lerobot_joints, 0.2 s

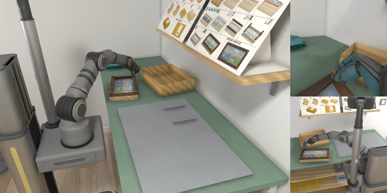R joints -54 51 -1 63 9 16 38, 439 568 64, -16 55 -82, 94 34 5, 3, tips 14 28 104, 13 50 106, 5 37 54. Torso joints 437. Base. Camera 183 -889 631, 20 87 -45, 97 -24 -3
{"j1.pos": -53.8, "j2.pos": 50.6, "j3.pos": -1.0, "j4.pos": 62.6, "j5.pos": 8.9, "j6.pos": 15.6, "j7.pos": 37.8, "grip.pos": 4, "thumb_x.pos": 13.5, "thumb_y.pos": 27.9, "thumb_z.pos": 104.3, "index_x.pos": 13.1, "index_y.pos": 50.0, "index_z.pos": 105.8, "middle_x.pos": 5.5, "middle_y.pos": 37.3, "middle_z.pos": 54.4, "t1.pos": 437.0, "forward.pos": 0.0, "left.pos": 0.0, "turn_left.pos": 0.0}

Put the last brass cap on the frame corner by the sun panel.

{"j1.pos": -54.0, "j2.pos": 51.8, "j3.pos": -1.0, "j4.pos": 62.0, "j5.pos": 8.9, "j6.pos": 15.1, "j7.pos": 37.9, "grip.pos": 0, "thumb_x.pos": 14.2, "thumb_y.pos": 34.2, "thumb_z.pos": 102.8, "index_x.pos": 14.2, "index_y.pos": 42.9, "index_z.pos": 103.7, "middle_x.pos": 5.4, "middle_y.pos": 37.7, "middle_z.pos": 53.8, "t1.pos": 437.0, "forward.pos": 0.0, "left.pos": 0.0, "turn_left.pos": 0.0}
